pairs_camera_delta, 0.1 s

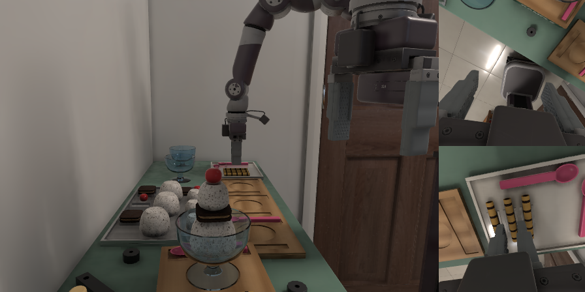R 54 45 998, 0 98 18, -5 -18 98, 18. L 178 -11 364, -1 98 18, -38 -16 91, 94. Base. Camera 272, 1 -98 -18

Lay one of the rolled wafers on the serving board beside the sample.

R: position x=-1 y=+19 z=+4 | L: position x=+0 y=+0 z=+0 | base forward=+0 left=+0 turn_left=+0.0
